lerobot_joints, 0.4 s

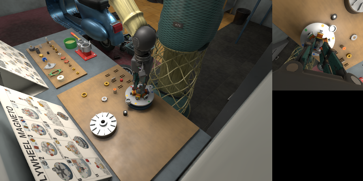R joints 128 19 46 115 -63 -52 61, 635 -11 124, 0 0 -100, 18 -98 0, 25. Torso joints 682. Base. Camera 1115 207 655, -60 -30 -74, -48 88 3
{"j1.pos": 127.9, "j2.pos": 19.5, "j3.pos": 45.6, "j4.pos": 114.6, "j5.pos": -63.4, "j6.pos": -52.5, "j7.pos": 61.1, "grip.pos": 22, "t1.pos": 681.9, "forward.pos": 0.0, "left.pos": 0.0, "turn_left.pos": 0.0}

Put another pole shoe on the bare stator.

{"j1.pos": 127.1, "j2.pos": 19.0, "j3.pos": 45.5, "j4.pos": 113.1, "j5.pos": -63.2, "j6.pos": -52.4, "j7.pos": 60.2, "grip.pos": 0, "t1.pos": 682.1, "forward.pos": -0.2, "left.pos": 0.0, "turn_left.pos": 0.0}
